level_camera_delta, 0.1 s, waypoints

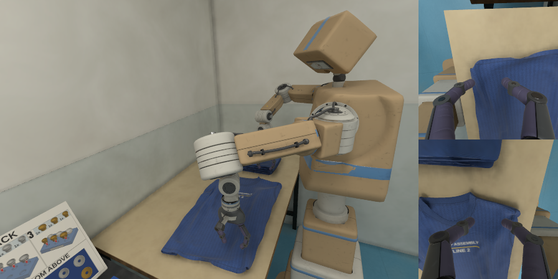R 280 581 1153, 0 100 0, 87 0 -50, 49, tips 0 -33 146, 0 32 146. L 32 579 598, 0 100 0, -88 0 47, 49, tips 0 33 146, 0 -33 146. Base. Camera 692, -3 31 95, 100 9 0

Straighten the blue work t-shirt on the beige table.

R497527498500500500499i500500500 L520527495500502499499i500500500 B500501500
